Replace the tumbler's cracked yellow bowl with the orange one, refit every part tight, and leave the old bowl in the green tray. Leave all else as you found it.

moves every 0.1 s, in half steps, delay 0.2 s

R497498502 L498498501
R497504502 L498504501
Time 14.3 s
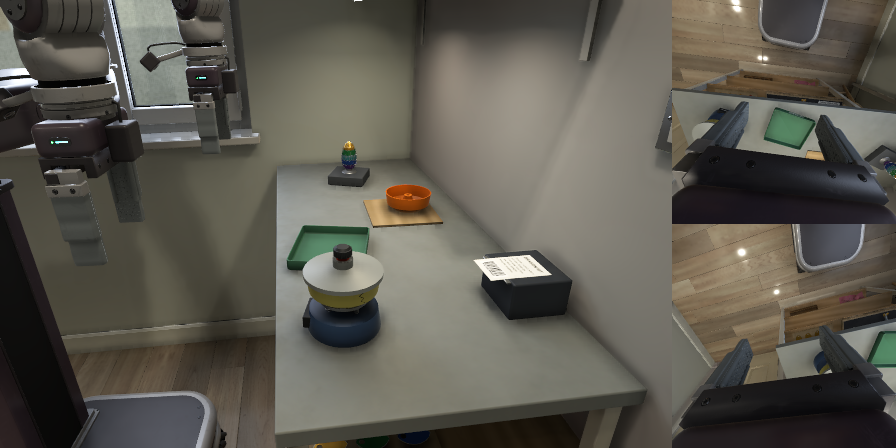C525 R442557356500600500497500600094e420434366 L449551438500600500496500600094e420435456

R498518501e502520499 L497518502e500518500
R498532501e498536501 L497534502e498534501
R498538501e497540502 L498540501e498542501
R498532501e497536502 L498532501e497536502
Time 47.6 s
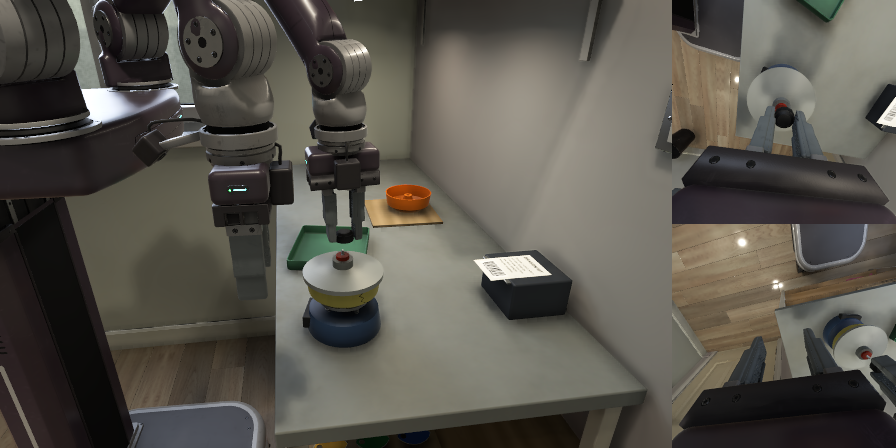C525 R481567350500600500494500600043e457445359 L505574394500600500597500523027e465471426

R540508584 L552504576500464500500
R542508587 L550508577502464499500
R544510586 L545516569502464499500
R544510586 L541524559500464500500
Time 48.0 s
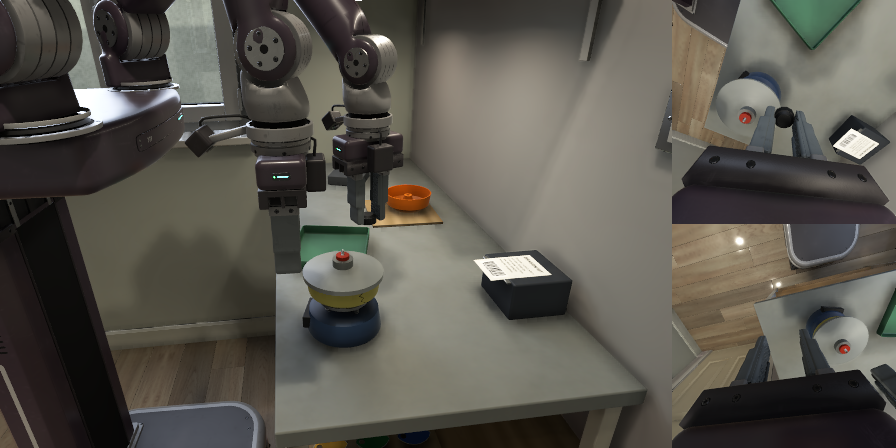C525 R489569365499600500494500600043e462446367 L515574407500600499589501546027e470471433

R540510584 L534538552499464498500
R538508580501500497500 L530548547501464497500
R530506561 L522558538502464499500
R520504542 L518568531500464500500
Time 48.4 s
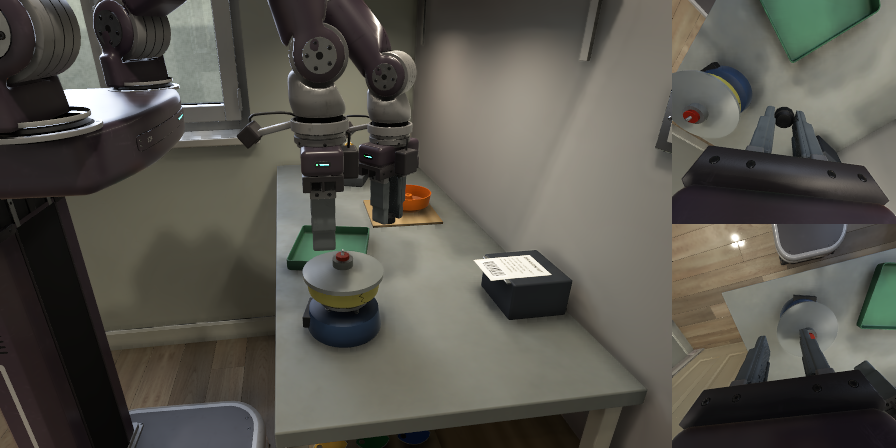C525 R499571386500600499494501600043e469451382 L525583421500600500570500571027e478479441

R509500521 L516574525499464498500
R502498506 L515576524501464497500
R498498501 L511572521501466497500
L509566518499472498500
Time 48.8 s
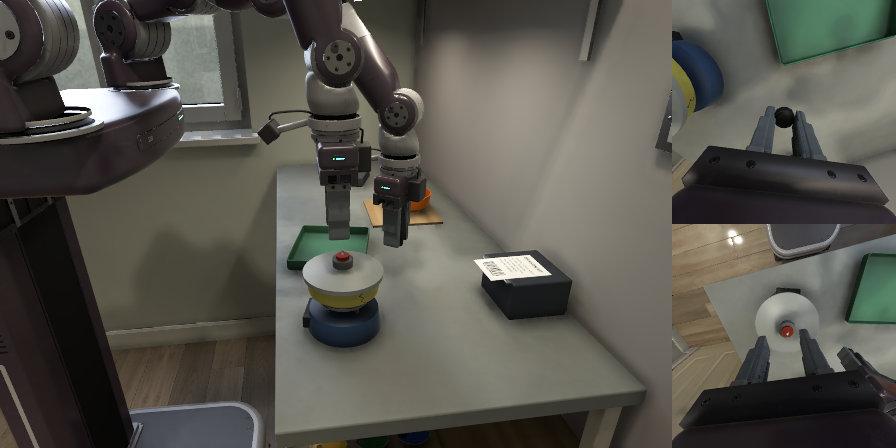C525 R502572391500600499494501600043e470453385 L529597426499600500551501586027e482490443

L505548511499482498500
L502532506501492497500
L501524502501496497500
L500520500
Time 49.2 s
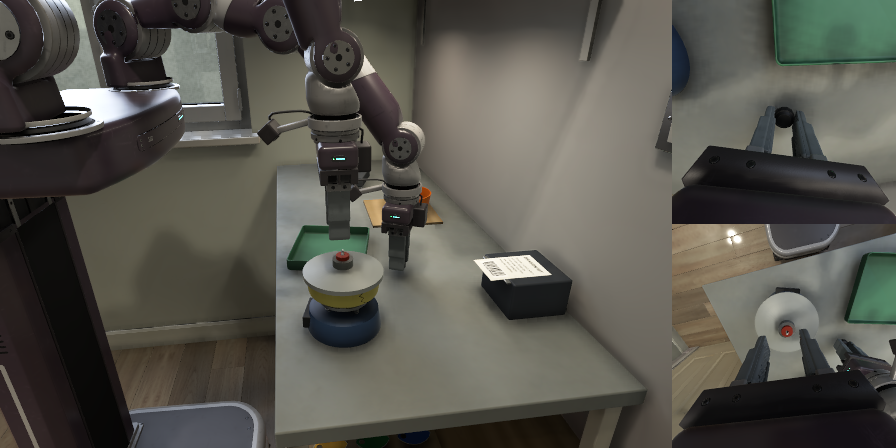C525 R502572391500600500494500600043e470453385 L531610429500600500534500594027e484505445

L498510501
hold
hold
L496500500
hold
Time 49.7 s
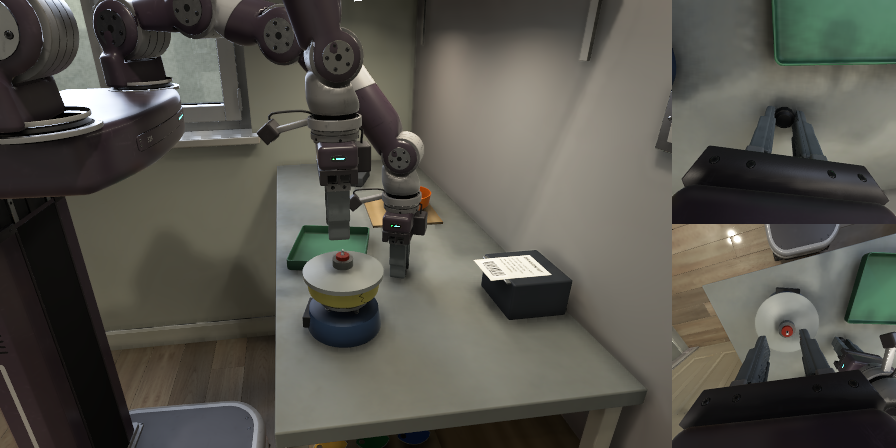C525 R502572391500600500494500600043e470453385 L531613429501600500533500594027e484508445

hold
R497496502
hold
R498498501
hold
L498500501500500500524
hold
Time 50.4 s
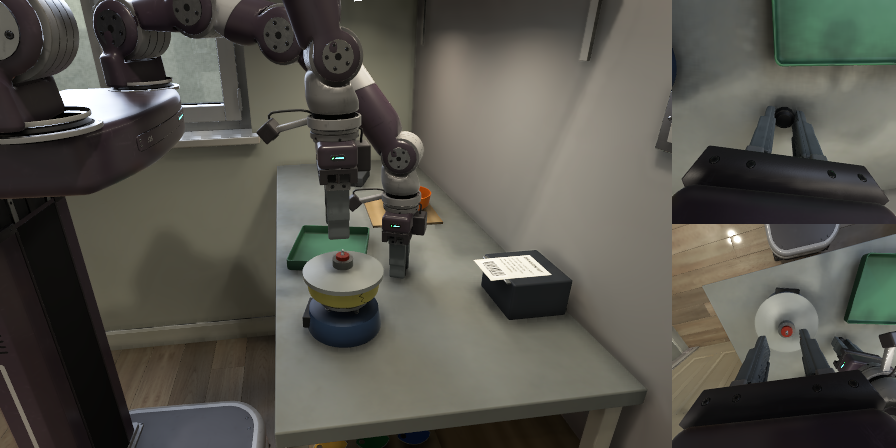C525 R502572391500600500494500600043e470453385 L531613429501600500533500594027e484508445

hold
hold
hold
hold
R505514504 L498478501
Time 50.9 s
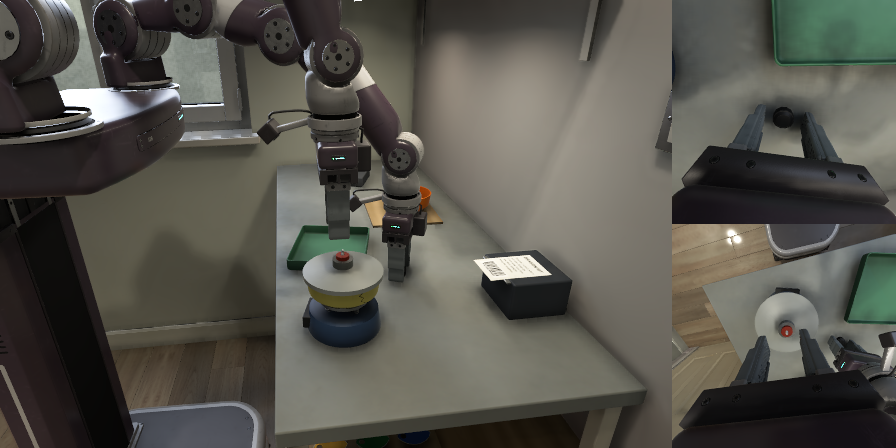C525 R502572391500600500494500600043e470453385 L531613429501600500533500594051e484508445

R510530508 L498454501
R506538506 L500426500
R499538503500500500500 L498406501
R498534501 L497398499
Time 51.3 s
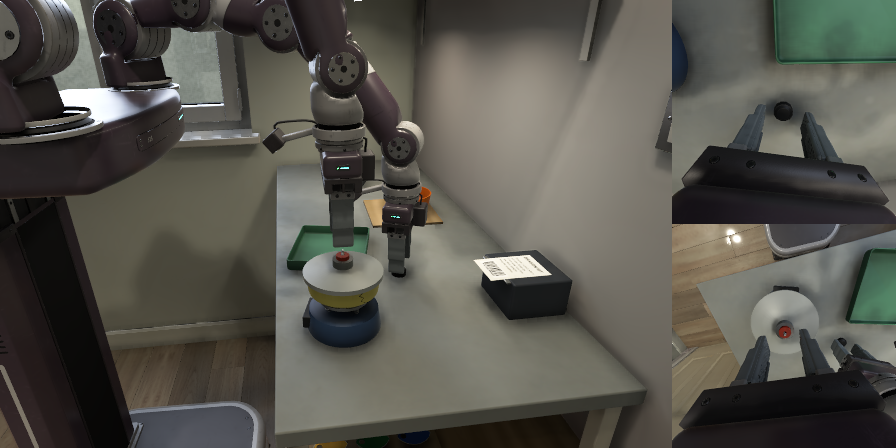C525 R504576392500600500494500600043e473456386 L531607429501600500533500594051e484503445

R498524501500500500460 L498400501
R497512499500500500460 L498420501
R498502501500500500466 L498444501
R498500501 L498470501
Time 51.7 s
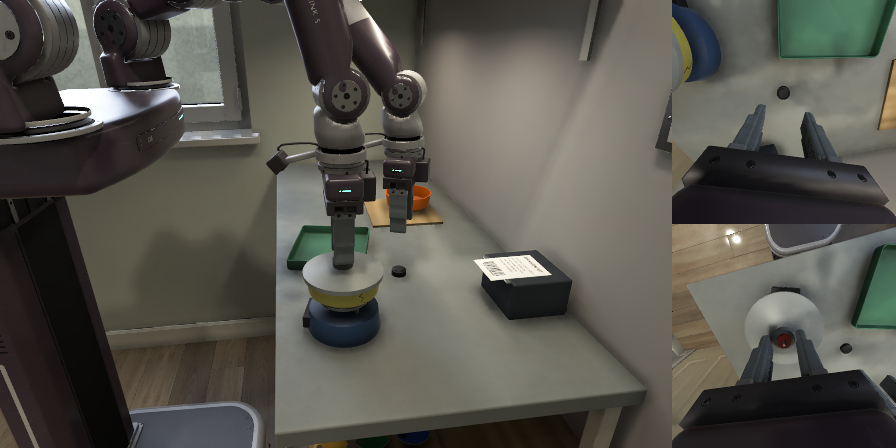C525 R504583392500600500494500600019e477462387 L531584429502600500533500594051e481482446

hold
hold
hold
hold
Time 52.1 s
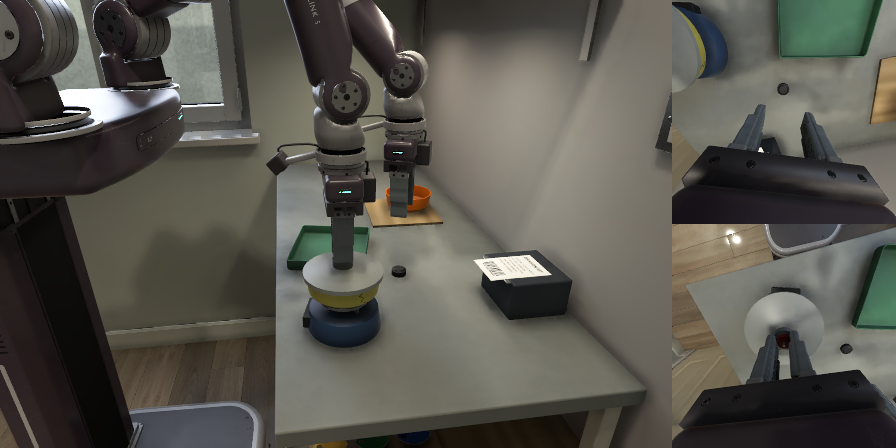C525 R504583392499600500494500600019e477462387 L531581430501600500533500594051e480480447

hold
R498480501500494500500
R501460497500488500500
R514456477500484500500
R529466453500482500500
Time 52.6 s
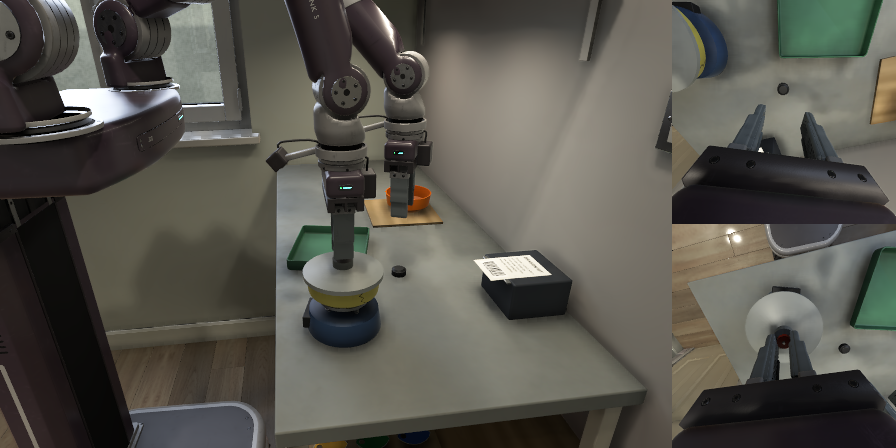C525 R504581392500600500490500600019e476461387 L531581429501600500533500594051e480480447

R545482430500482500500
R556498416500484500500
R558514413499482498500
R556530414497480499500
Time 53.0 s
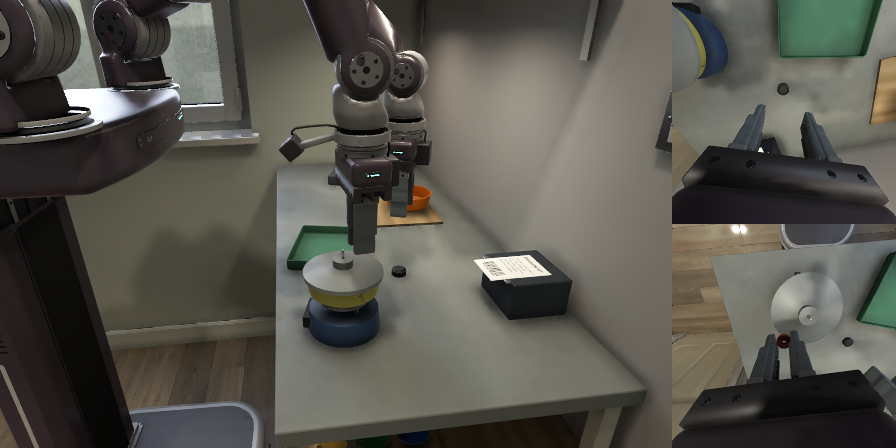C525 R512575381499600501477499597019e475457379 L531581430501600500533500594051e480480447

R545556430497480499500
R535580444498480497500
R524594460498482497500
R515600476499482498500
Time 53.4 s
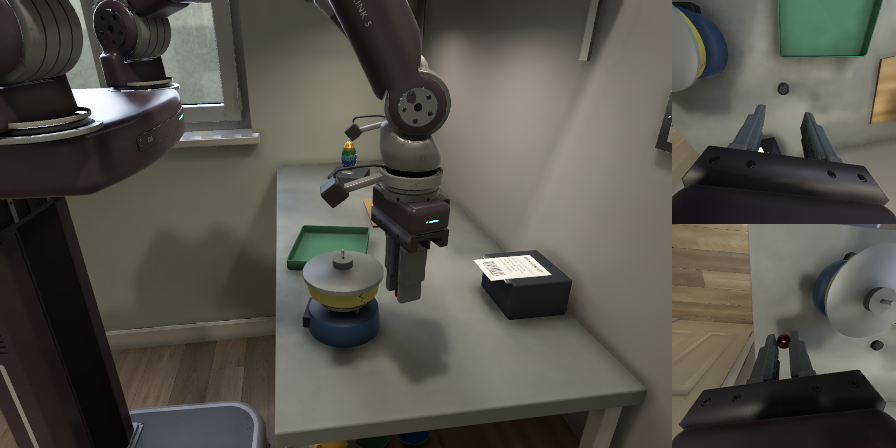C525 R524587362499600501461499592019e485472366 L531581429501600500533500594051e480480447

R510594486499484498500
R505578490499488498500
R501556494
R500534500501496497500
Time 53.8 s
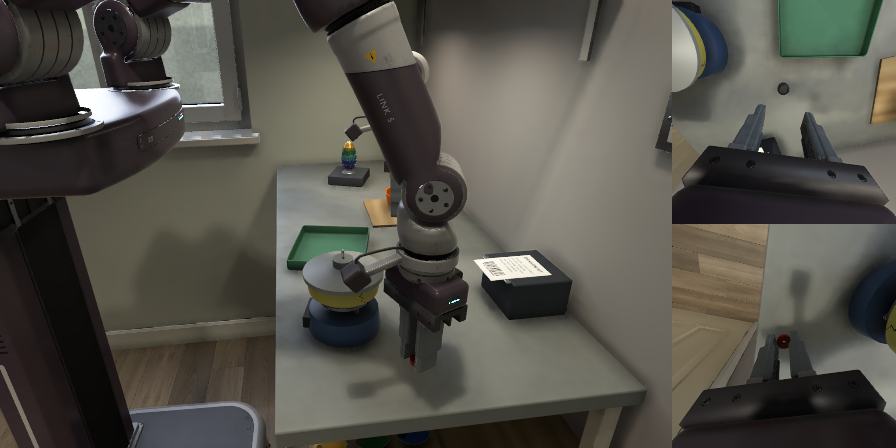C525 R527605358499600500452499588019e490487363 L531581429501600500533500594051e480480447

R498524501
R498520501499500498500
R498512501
hold
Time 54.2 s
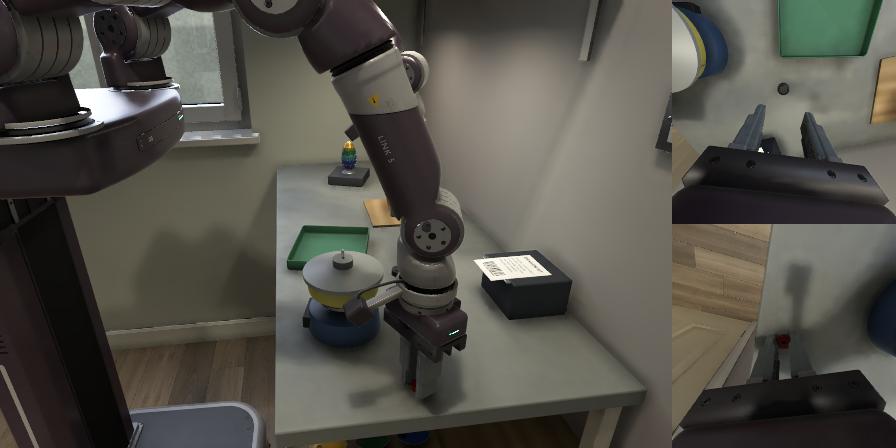C525 R528613357500600500449499586019e491496362 L531581429501600500533500594051e480480447

hold
R497502502500500500524
hold
hold
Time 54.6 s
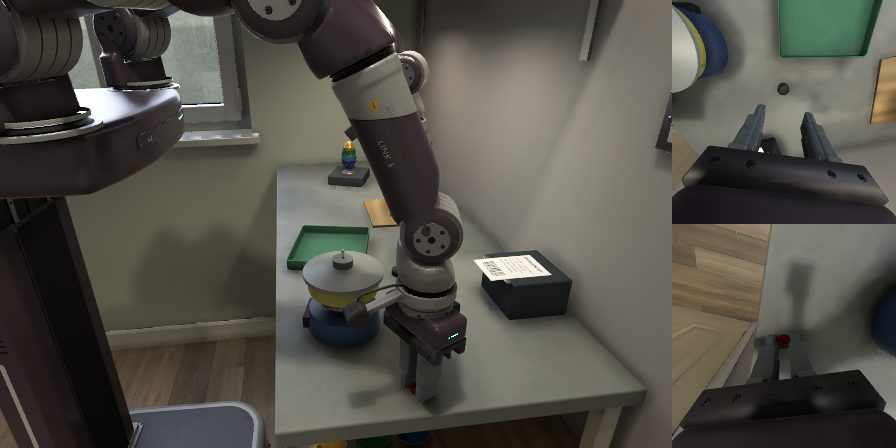C525 R528614357500600500450500586019e491497362 L531581429501600500533500594051e480480447

hold
R498496501
hold
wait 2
R499478503 L491492489
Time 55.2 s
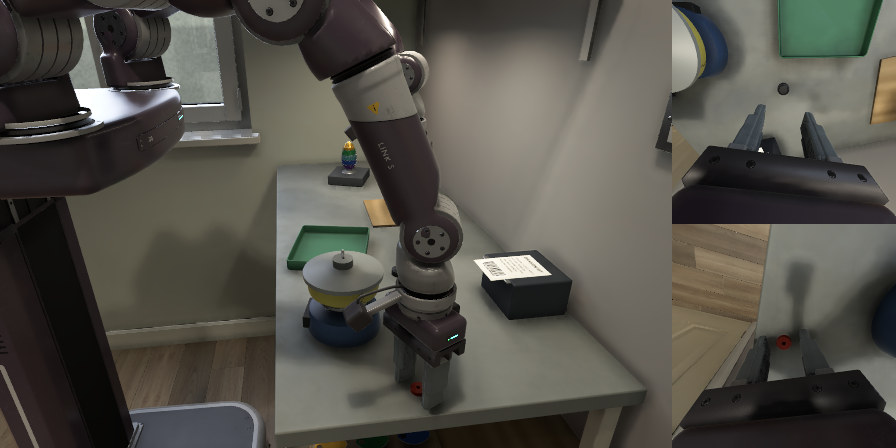C525 R528614357500600500450500586043e491498362 L531581429501600500533500594051e480480447

R499454503 L478484474500500500504
R497426502 L465476456
R496406500 L453474442
R498398501 L445480430
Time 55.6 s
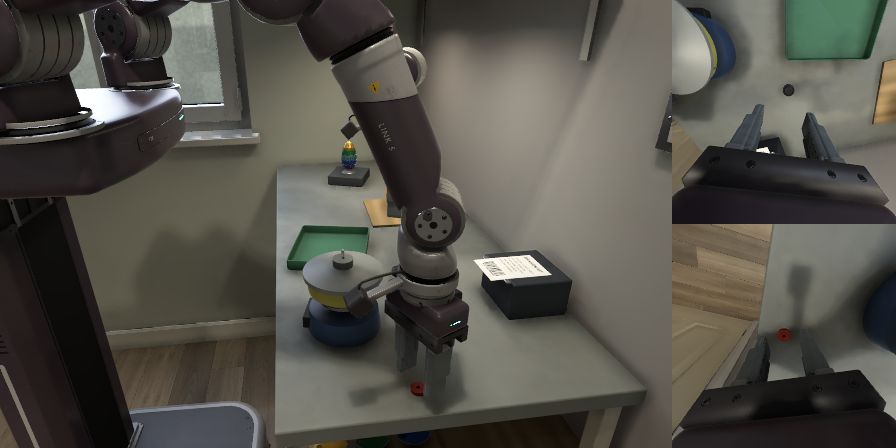C525 R528608357500600500450500586043e491493362 L528579425501600500533500594055e479478445

R500400500 L444486424
R498420501 L444492424498500501500
R498444501 L444496424
R499470503 L445498426
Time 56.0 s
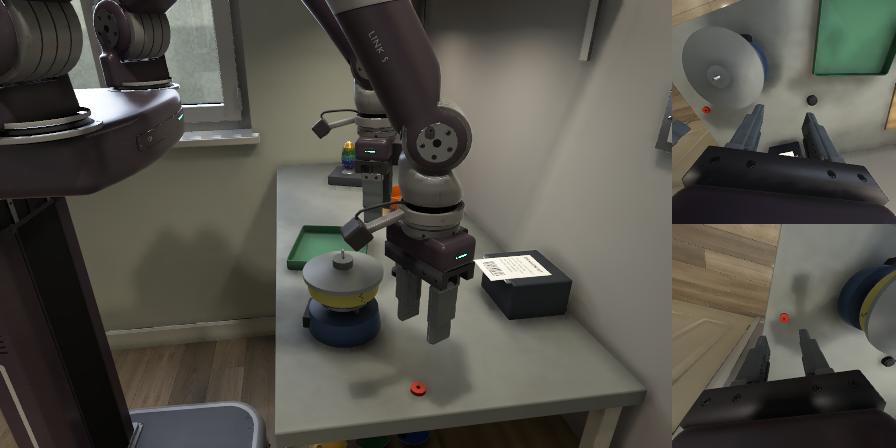C525 R528587357501600500450500586043e486476363 L517575410501600500533499594055e472472436

L449500433
R498498501 L460500450
L471500466
L485498484
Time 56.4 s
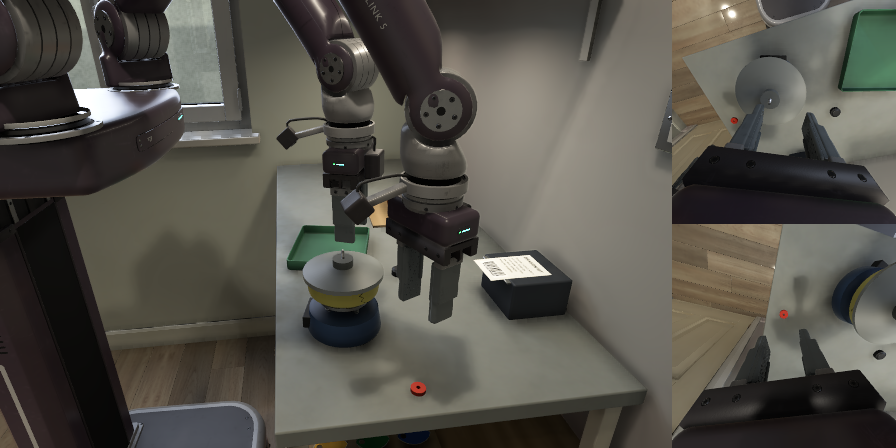C525 R528582357500600500450500586043e484470364 L505575394501600500533499594055e466472427

hold
L498498501
hold
hold
L498512501
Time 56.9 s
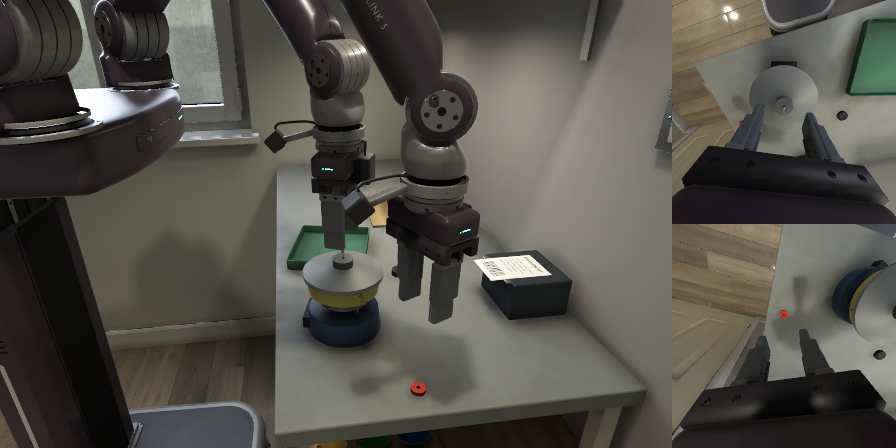C525 R528582357500600500450500586043e484470364 L503575391500600500533500594055e463472424

L497526502
L497532502
L497532502
L498528501
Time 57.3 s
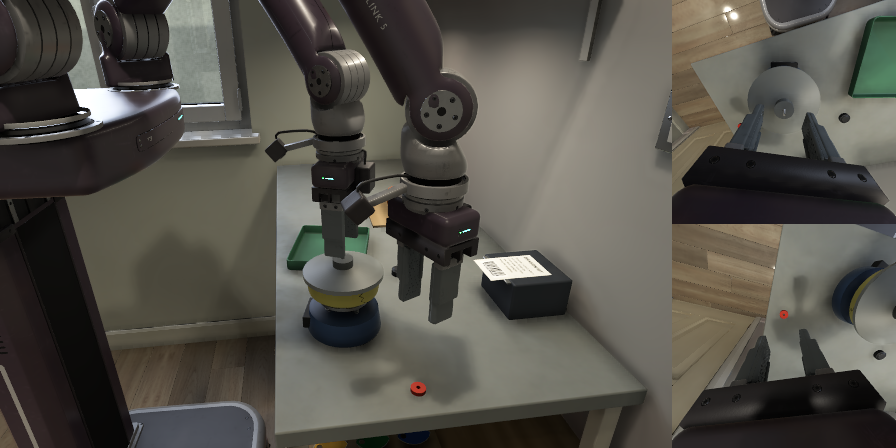C525 R528582357500600500450500586043e484470364 L503580391500600500533500594055e465475424

L498520501
L499510503
hold
hold
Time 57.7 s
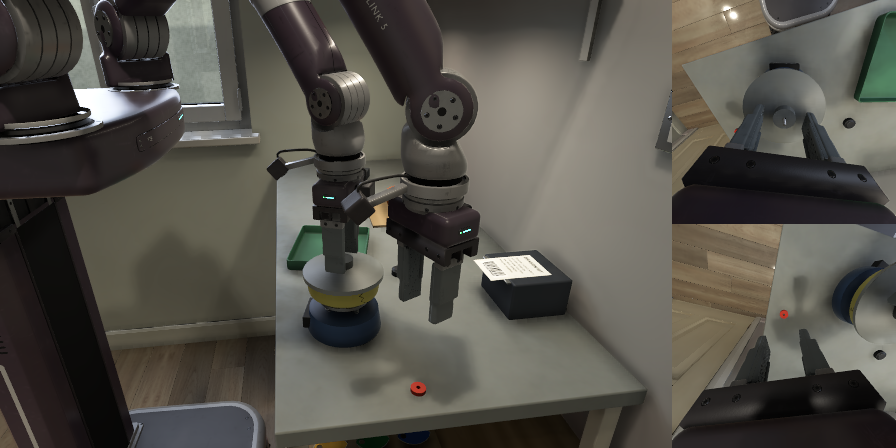C525 R528582357500600500450500586043e484470364 L503585391500600500533500594055e465479423

L497498502500500500460
L497498502500500500460
L498498501500500500466
L498498501
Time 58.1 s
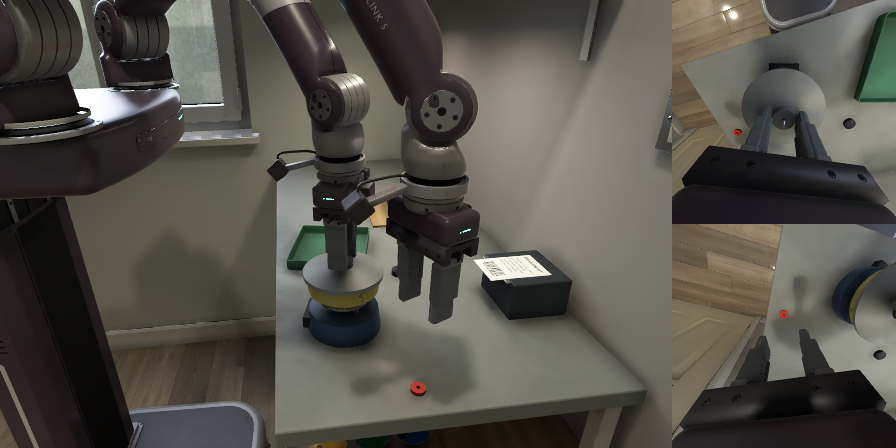C525 R528582357500600500450500586043e484470364 L503585391500600500533500594030e466479423

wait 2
L497478502
L498454501
L499438503
R496496505500502500500 L503434508
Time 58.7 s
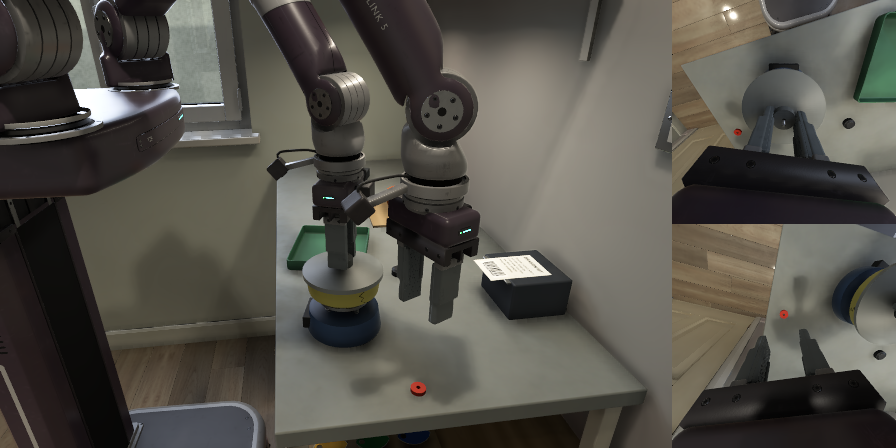C525 R528582357500600500450500586043e484470364 L503583391500600500533500594030e465478423

R489486516500510500500 L516448535
R479474530500520500505 L533470566
R466470551500528500500 L544488586
R455474567500534500500 L548498596
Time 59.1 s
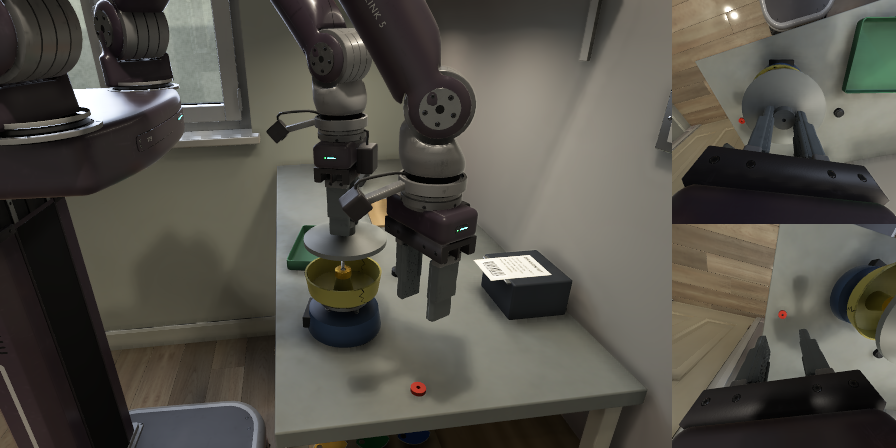C525 R526580359500600500454500589044e483467366 L506570396500600500534500594030e465468430

R446484578500538500500 L551504601
R439494587500538500500 L550506599
R439498590500536500500 L551512598
R441498586501534502500 L551520598
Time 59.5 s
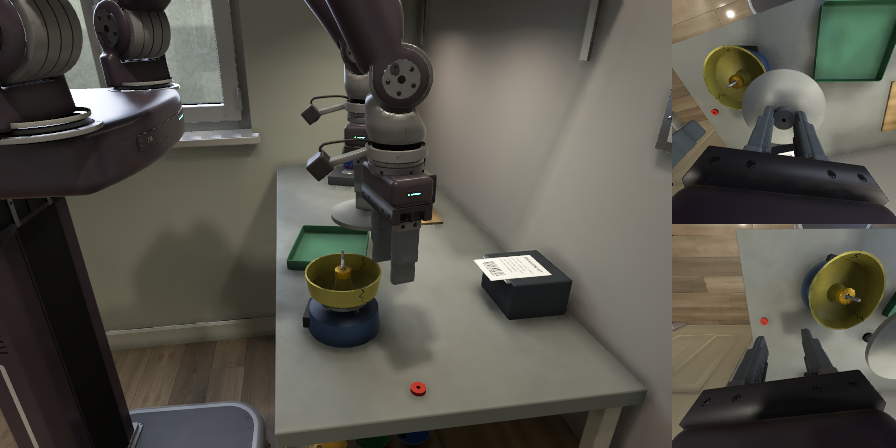C525 R516576374500600500479500598048e477459376 L517570416500600499534501594030e472468441

R452498569501528502500 L550530596
R467498548501520502500 L546538594
R482500524501510502500 L544548586
R493500507 L542560580
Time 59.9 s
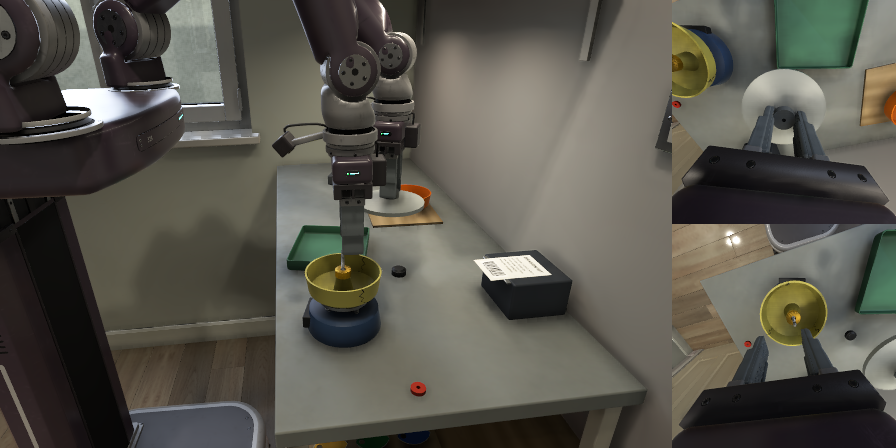C525 R506576389500600499501501600048e474457384 L527575435500600499533501594030e478472450

L536576567
R498498501502500499500 L526588552
L517588537
R497498499 L510576522
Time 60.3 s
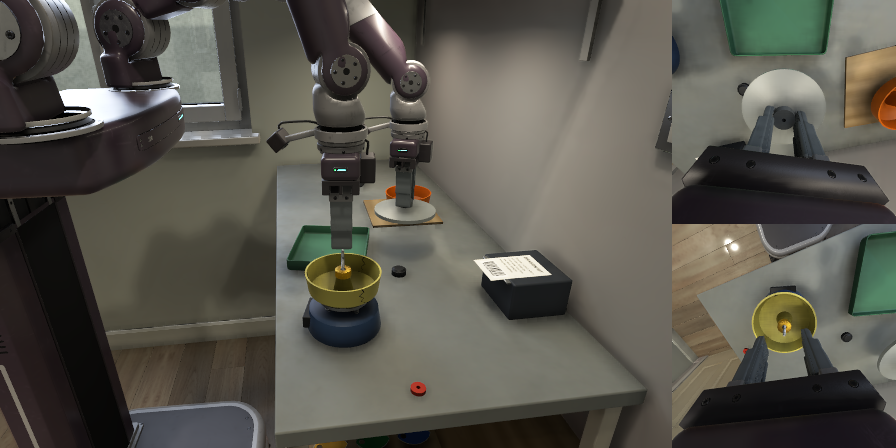C525 R504576392499600500505500600048e473457386 L537588452499600499533501594030e485486460

L503556512
L500536504
L500524500
L497522499
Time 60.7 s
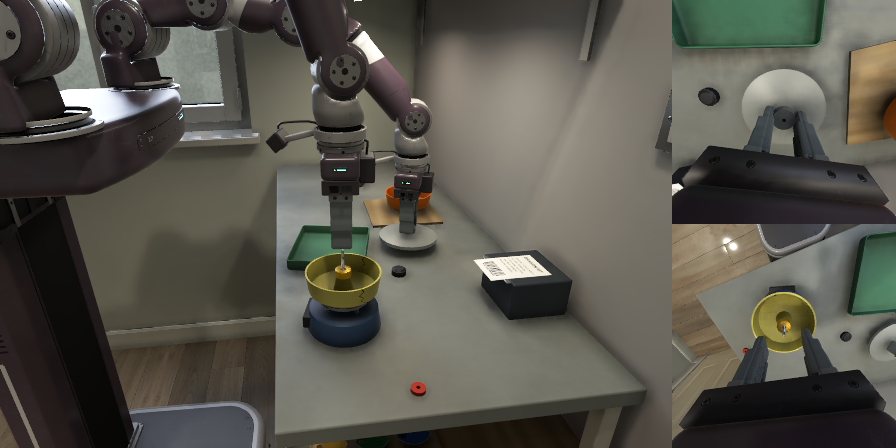C525 R504576392500600500505500600048e473456386 L540605458500600500533500594030e488504463

L497512499
hold
hold
L500500500500500500525
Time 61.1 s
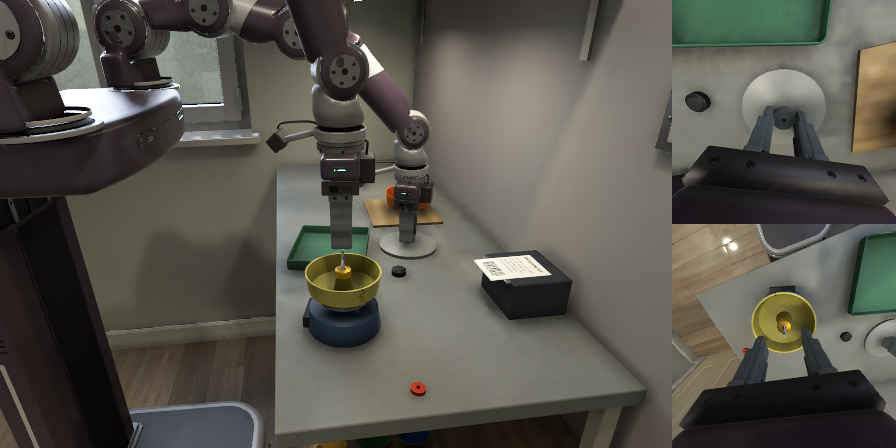C525 R504576392500600500505500600048e473456386 L540609458500600500534500594030e488507463

hold
hold
hold
hold
